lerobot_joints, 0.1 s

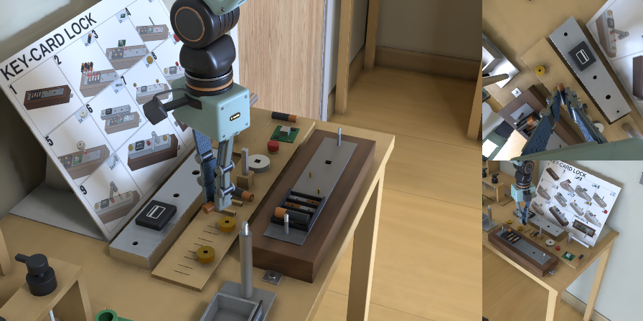R joints 19 39 -1 101 0 39 -76, 504 -170 70, 0 -1 -100, 83 -55 0, 13. Torso joints 367. Base. Camera 282 591 668, 19 -80 -56, -98 -21 -3
{"j1.pos": 19.0, "j2.pos": 39.2, "j3.pos": -0.7, "j4.pos": 101.4, "j5.pos": 0.2, "j6.pos": 39.3, "j7.pos": -76.0, "grip.pos": 10, "t1.pos": 366.7, "forward.pos": 0.0, "left.pos": 0.0, "turn_left.pos": 0.0}

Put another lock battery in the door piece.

{"j1.pos": 16.2, "j2.pos": 34.0, "j3.pos": -7.3, "j4.pos": 109.0, "j5.pos": 6.3, "j6.pos": 37.4, "j7.pos": -58.6, "grip.pos": 6, "t1.pos": 366.3, "forward.pos": 0.0, "left.pos": 0.3, "turn_left.pos": 0.0}
